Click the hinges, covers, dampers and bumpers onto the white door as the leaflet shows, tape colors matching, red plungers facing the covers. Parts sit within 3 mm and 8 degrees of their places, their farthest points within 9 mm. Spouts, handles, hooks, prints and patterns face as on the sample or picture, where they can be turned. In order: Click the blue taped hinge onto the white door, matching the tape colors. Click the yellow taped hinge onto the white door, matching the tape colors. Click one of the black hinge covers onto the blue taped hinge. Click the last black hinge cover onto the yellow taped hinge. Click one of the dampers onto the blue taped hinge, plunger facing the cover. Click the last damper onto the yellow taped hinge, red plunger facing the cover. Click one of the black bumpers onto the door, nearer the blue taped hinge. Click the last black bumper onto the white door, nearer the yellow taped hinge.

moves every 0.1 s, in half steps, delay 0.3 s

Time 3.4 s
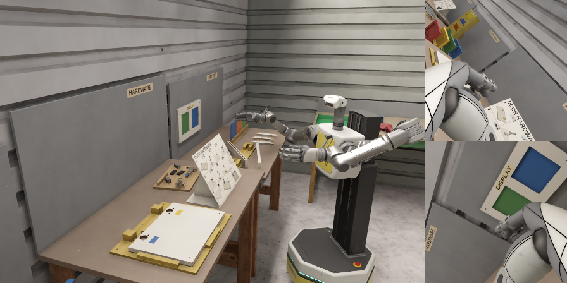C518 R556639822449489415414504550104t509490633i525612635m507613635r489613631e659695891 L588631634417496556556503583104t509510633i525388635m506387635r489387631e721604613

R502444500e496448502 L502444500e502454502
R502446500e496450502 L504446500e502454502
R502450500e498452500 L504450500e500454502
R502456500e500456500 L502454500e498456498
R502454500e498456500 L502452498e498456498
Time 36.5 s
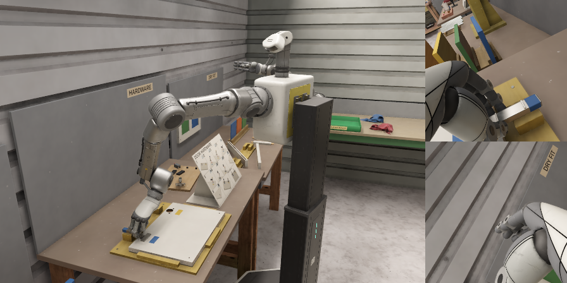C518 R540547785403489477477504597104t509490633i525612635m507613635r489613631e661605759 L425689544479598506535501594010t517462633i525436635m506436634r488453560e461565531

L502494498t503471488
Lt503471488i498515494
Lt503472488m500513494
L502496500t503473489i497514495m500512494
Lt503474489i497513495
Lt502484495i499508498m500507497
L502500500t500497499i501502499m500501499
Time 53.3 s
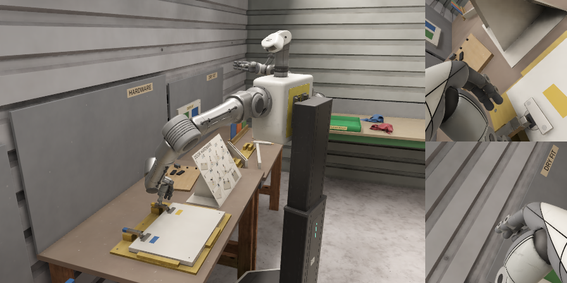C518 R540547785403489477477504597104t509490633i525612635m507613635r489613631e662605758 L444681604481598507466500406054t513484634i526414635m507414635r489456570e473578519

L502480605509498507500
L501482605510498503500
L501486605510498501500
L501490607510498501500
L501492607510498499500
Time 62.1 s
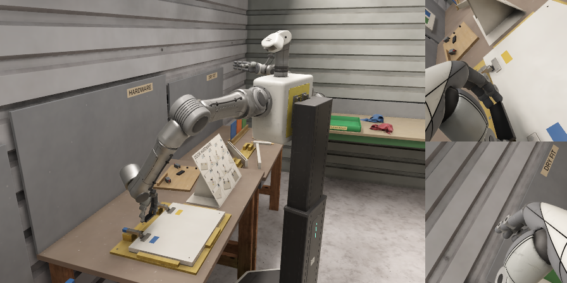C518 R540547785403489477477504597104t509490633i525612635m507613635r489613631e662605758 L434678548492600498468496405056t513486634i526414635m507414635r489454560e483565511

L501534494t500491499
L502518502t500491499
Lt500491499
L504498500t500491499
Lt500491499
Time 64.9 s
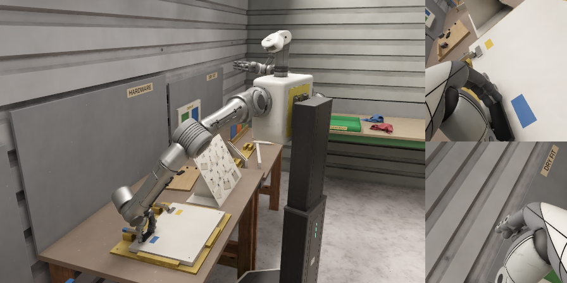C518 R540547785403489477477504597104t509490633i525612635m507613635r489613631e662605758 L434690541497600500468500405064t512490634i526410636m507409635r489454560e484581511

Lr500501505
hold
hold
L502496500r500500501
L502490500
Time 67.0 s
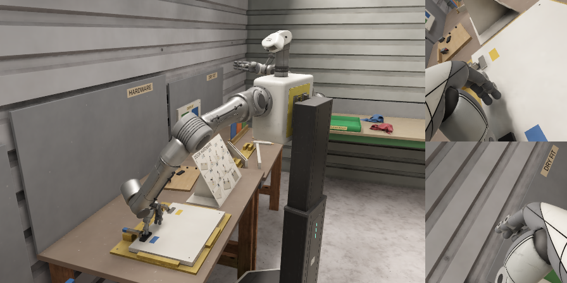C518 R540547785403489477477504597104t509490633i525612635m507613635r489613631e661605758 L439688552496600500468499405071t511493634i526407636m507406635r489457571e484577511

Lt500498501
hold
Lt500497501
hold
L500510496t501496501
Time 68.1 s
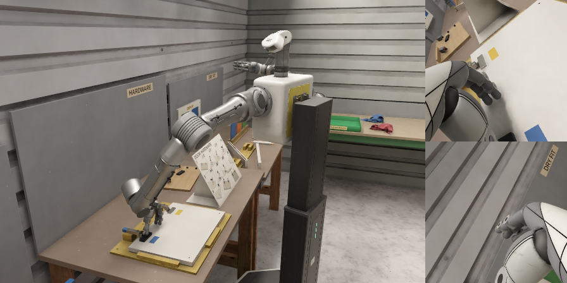C518 R540547785403489477477504597104t509490633i525612635m507613635r489613631e661605758 L438688552497600500468499405068t512491635i526407636m507406635r489457571e484576511

L511456574496502516500
L514464598498504518500
L515472607500504518500
L513478610502504516500
L513482610504502515500
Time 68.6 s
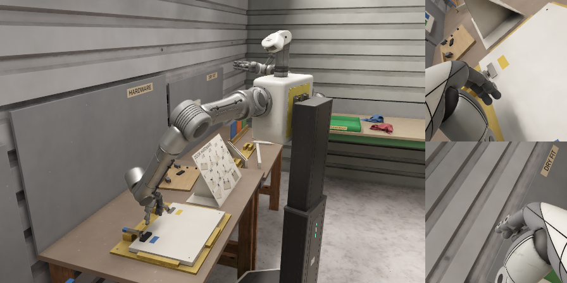C518 R540547785403489477477504597104t509490633i525612635m507613635r489613631e661605758 L439678562489599497468494406069t512492634i526407636m507406635r489457571e482563512

L513486610507504513500
L515488613509504511500
L513490612509504507500
L513492610509504505500
L513494610509506505500
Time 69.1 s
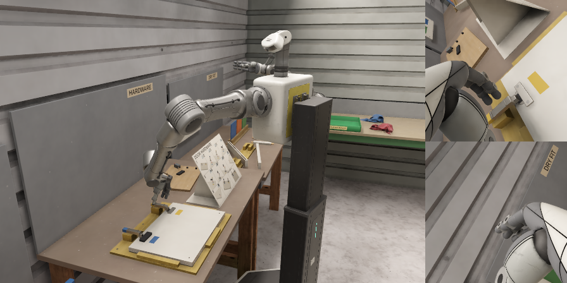C518 R540547785403489477477504597104t509490633i525612635m507613635r489613631e662605758 L442674591475597500466491407069t512492634i526407636m507406635r489457571e476565517

L513494612512506503500
L513496612512506499500
L511498610510504497500e453550557
L511498610508504497500e449546568
L511498612507504495500e451548577
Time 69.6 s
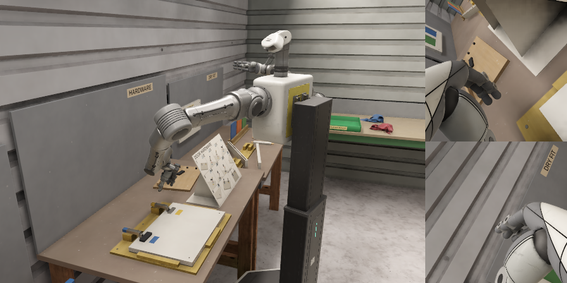C518 R540547785403489477477504597104t509490633i525612635m507613635r489613631e662605758 L445672621471595509462497407069t512492634i526407636m507406635r489457571e464575528

L511498612505504493500
L511500610503504492500
L511502610503504492500
L511502612501504490500
L511506612499504490500
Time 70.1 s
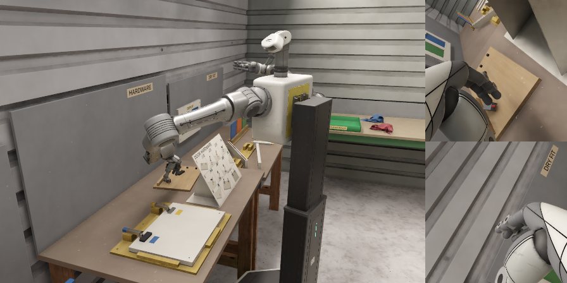C518 R540547785403489477477504597104t509490633i525612635m507613635r489613631e662605758 L447673650475596516459504409069t512492634i526407636m507406635r489457571e451587547

L509506612497504490500
L509508612493504489500
L511510612491504489500
L511516610491504489500
L509520608489502489500
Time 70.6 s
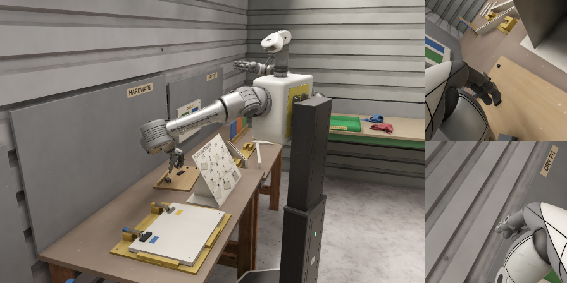C518 R540547785403489477477504597104t509490633i525612635m507613635r489613631e662605758 L450675680485598515456507410069t512492634i526407636m507406635r489457571e444598575

L506526597487502488500
L506532583485502488500
L504536551489502491500
L502534520495500495500
L498524500
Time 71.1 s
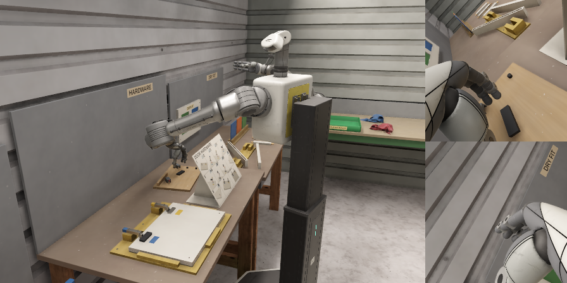C518 R540547785403489478477505597104t509490633i525612635m507613635r489613631e662605758 L452681707497600504454502411069t512492634i526407636m507406635r489457571e446606606

hold
hold
hold
hold
hold
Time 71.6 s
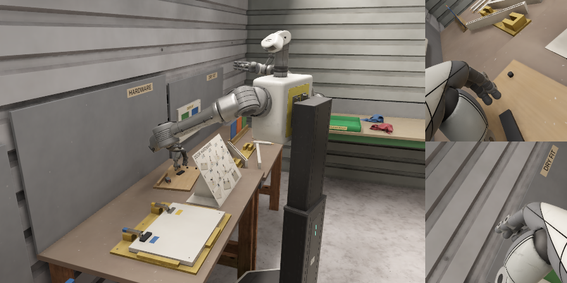C518 R540547785403489477477504597104t509490633i525612635m507613635r489613631e662605758 L452687712501600500453500412069t512492634i526407636m507406635r489457571e448609611

hold
hold
L500496496
hold
hold
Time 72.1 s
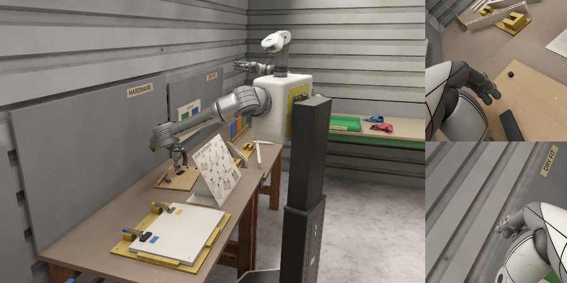C518 R540547785403489477477504597104t509490633i525612635m507613635r489613631e662605758 L452687712500600500453500411069t512492634i526407636m507406635r489457571e448609611

hold
L498512496
L498526496
L500534496
L502532498
L500526496
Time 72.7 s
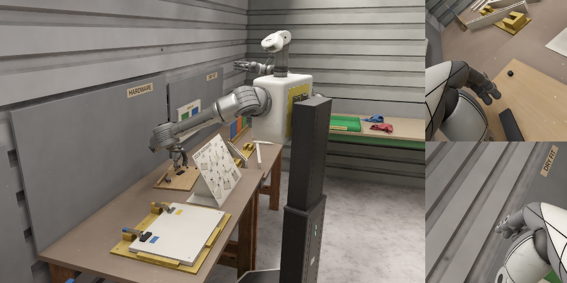C518 R540547785403489477477504597104t509490633i525612635m507613635r489613631e662605758 L452689712500600500453500411069t512492634i526407636m507406635r489457571e449611612

L500516498
hold
L500502496
hold
hold
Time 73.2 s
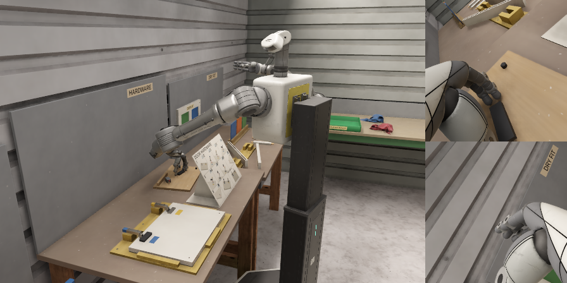C518 R540547785403489477477504597104t509490633i525612635m507613635r489613631e662605758 L452695712500600500453500412069t512492634i526407636m507407635r489457571e451615613

Lt500497500i500501500m500501500
Lt501494500i500505500m500505500
Li500508500m500509500
Lt501495500i499504500m500505500
Lt501496500i499505500m500505500
Lt500501500i500505500m500499500
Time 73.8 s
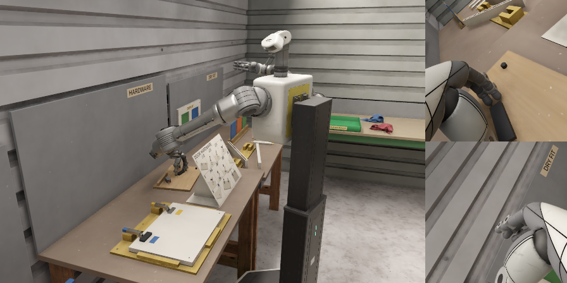C518 R540547785403489477477504597104t509490633i525612635m507613635r489613631e662605758 L452695712500600500453501411061t512488634i526410636m507411635r489457571e451615613

Lt500501500
Lt500497500i500501500m500501500
Lt501491500i499503500m500504500r500500498
Lt501490499i499504499m500505499r500500497
Lt500491499i499505499m500505499r500500497
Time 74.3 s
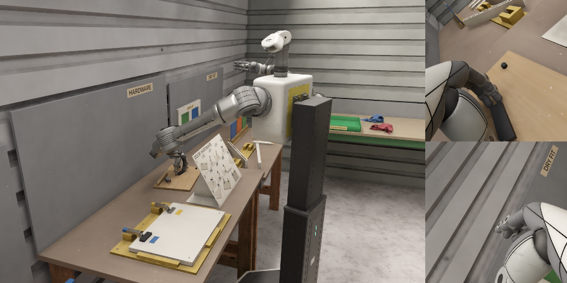C518 R540547785403489477477504597104t509490633i525612635m507613635r489613631e662605758 L452695712500600500454501411059t512487634i526413636m507412635r489457571e451615613

Lt500491499m500506499r500500497
Lt500491500i500505500r500500497
Lt500491500r500500497
Lt500491500r500500497
Lt500491499r500499497
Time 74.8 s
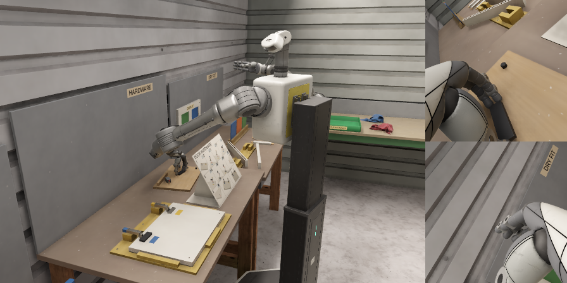C518 R540547785403489477477504597104t509490633i525612635m507613635r489613631e662605758 L452695712500600500453500411056t513486634i525414635m507414635r489457567e451615613

Lt500491499r500499497
L500498496t500491499
L498482496t500491499r500499498
L495460491502500502500t500491499
L479442475507500507500t500491499r500498499
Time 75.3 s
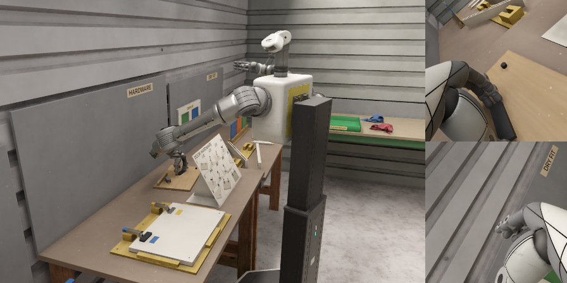C518 R540547785403489477477504597104t509490633i525612635m507613635r489613631e662605758 L452695712500600500454500411056t513486634i526414635m507414635r489456562e451615613

L461436453515498512500t500491499
L456440428515496512500t500491499
L462448411513496512500t500491499m500504499
L470458400511496509500t500491499
L476468394509498509500t499491500i500504500
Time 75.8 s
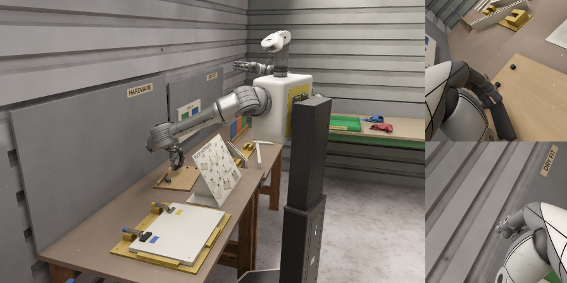C518 R540547785403489477477504597104t509490633i525612635m507613635r489613631e662605758 L445682704493599507455503411056t513486634i526414635m507414635r489453560e445606599

L483476393505498509500t499491500
L487478392503496508500t499491499
L491484390501496506500t499490499m499504500
L493488388499496506500t499491499
L495490389498496504500t499491499
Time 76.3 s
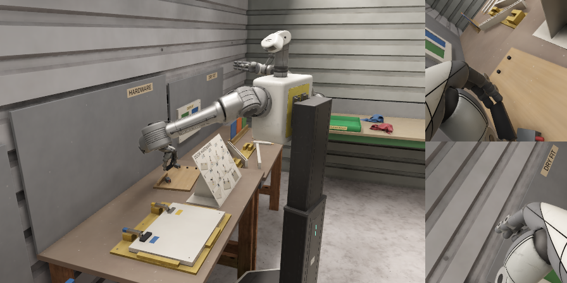C518 R540547785403489477477504597104t509490633i525612635m507613635r489613631e662605758 L439674678483598514457506410056t513486634i526414636m507414635r489453560e445597570

L497492389498496504500t499491499
L501496389496496502500t499491499
L505498390494496499500t499491499
L507500390494496497500t499491499
L509504390492498497500t499491499
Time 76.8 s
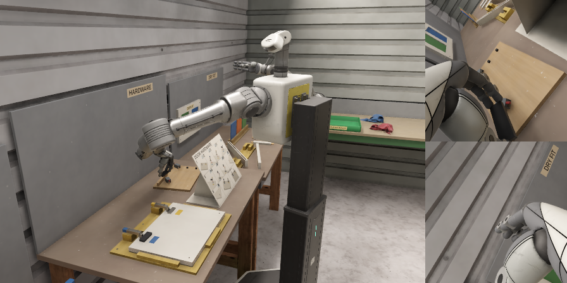C518 R540547785403489477477504597104t509490633i525612635m507613635r489613631e662605758 L438671649479597512460503408056t513486634i526414636m506414635r489453560e453588546

L511506391493496495500t499491499
L515508393491496493500t499491499
L519512393491496491500t499491499
L525518396493496489500t499491499m500505499
L534524399494496485500t499491499
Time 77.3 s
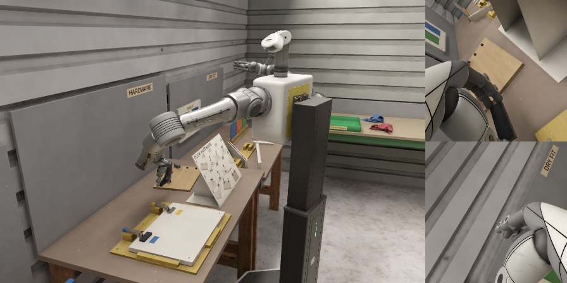C518 R540547785403489477477504597104t509490633i525612635m507613635r489613631e662605758 L440672621482598505464498407056t513486634i526414636m506414635r489453560e464578528

L541530408494496483500t499491499
L543536429496498483500t499491499
L542542455498498484500t499491499
L527542477t499491499
L511536491t498491499
